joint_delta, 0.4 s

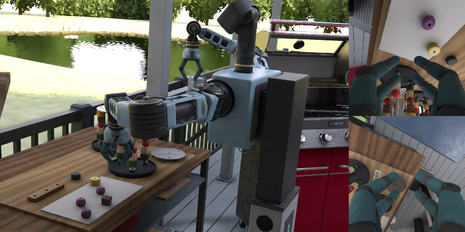R joints 123 68 -98 94 -75 112 -1, 442 -372 339, -1 0 -100, -88 -48 0, 27, tips 19 -22 131, 19 22 131, -19 22 131, -19 -22 131. L joints 104 90 -111 134 -89 65 72, 378 253 134, 18 -30 -94, 87 50 0, 22, tips 19 19 131, 19 -19 131, -19 -19 131, -19 19 131. Torso joints 745. Base. Camera -467 1403 639, 47 -85 -24, -87 -50 6

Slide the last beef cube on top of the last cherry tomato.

R501497500497500501499501t500500500i500500500m500500500r500500500 L507744446539384509577499t500500500i500500500m500500500r500500500 T498 B500500500
